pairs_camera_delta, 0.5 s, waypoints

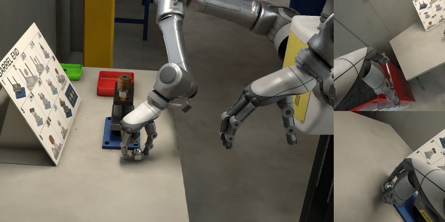R -85 118 1392, -8 89 45, -88 15 -46, 28, tips 13 19 134, 17 79 136, 7 48 74, -11 44 66. L 168 46 911, -8 89 44, 99 1 15, 104, tips 9 10 133, 25 -112 135, 7 -113 135, -11 -113 131. Base. Camera 750, 8 -89 -44

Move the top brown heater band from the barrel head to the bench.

R: position x=+0 y=+0 z=+0 rotation rx=+0.0 ry=-0.1 rz=-0.1 grip=-4 thumb thumb_x=+1 thumb_y=+3 thumb_z=+0 index index_x=+0 index_y=+1 index_z=+0 middle middle_x=+0 middle_y=-1 middle_z=+6 ring ring_x=+0 ring_y=+0 ring_z=+5 | L: position x=+0 y=+0 z=+0 | base forward=+0 left=+1 turn_left=+0.0
